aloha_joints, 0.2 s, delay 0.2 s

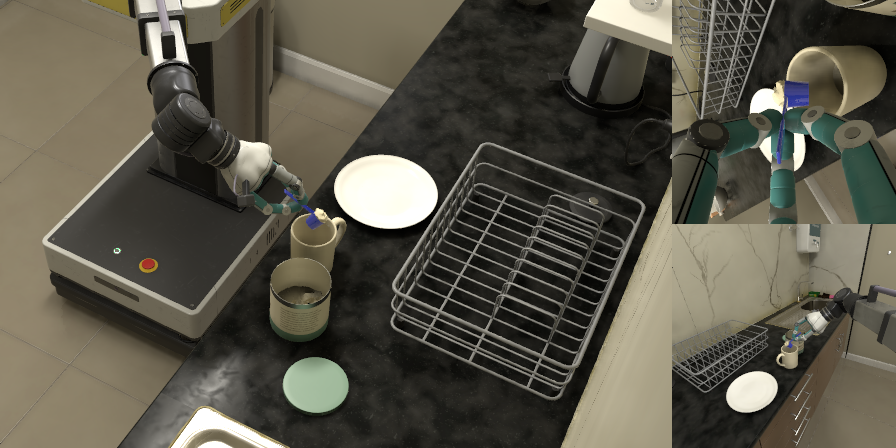R joints -41 104 106 48 -79 123, 452 597 159, -35 67 -65, -8 -71 -70, 1, tips 0 -9 146, 8 4 146, -7 3 145. Torso joints 690. Camera 1471 1120 1344, -62 -27 -73, -46 88 6
[-0.724, 0.104, 0.106, 0.845, -1.385, 2.141, 0.01, 0.000, -0.009, 0.146, 0.008, 0.004, 0.146, -0.007, 0.003, 0.145, 0.690]

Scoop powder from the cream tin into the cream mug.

[-0.744, 0.104, 0.106, 0.763, -1.383, 1.520, 0.00, 0.000, -0.004, 0.143, 0.004, -0.001, 0.143, -0.005, 0.001, 0.144, 0.692]
